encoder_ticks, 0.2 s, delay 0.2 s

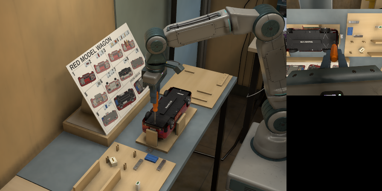R joints -24 11 9 93 -2 76 -153, 455 239 214, 1 0 -100, -10 100 0, 17. Torso joints 368. Camera -48 1219 983, 40 -72 -57, -88 -48 -2
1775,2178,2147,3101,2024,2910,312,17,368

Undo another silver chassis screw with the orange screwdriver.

1759,2176,2128,3094,2026,2920,519,0,368
